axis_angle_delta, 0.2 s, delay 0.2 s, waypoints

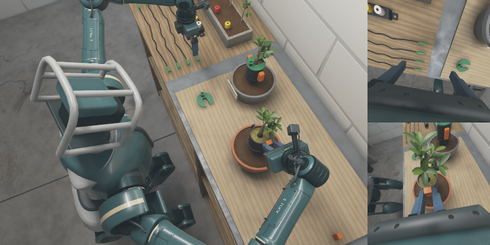R 493 -181 1054, -1 69 -73, 100 1 -1, 17. L 437 342 1013, 0 0 -100, 0 -100 0, 110. Base. Camera 189 -452 1922, 10 46 -88, 93 -36 -9

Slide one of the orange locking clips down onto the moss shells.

right position: 0.0 0.3 -0.7; rotation: -0.09 -0.60 -0.80 0.9; gripper: 0.0
left position: -0.1 0.0 0.0; rotation: -0.09 0.59 0.80 0.1
base: 0.0 0.0 0.0
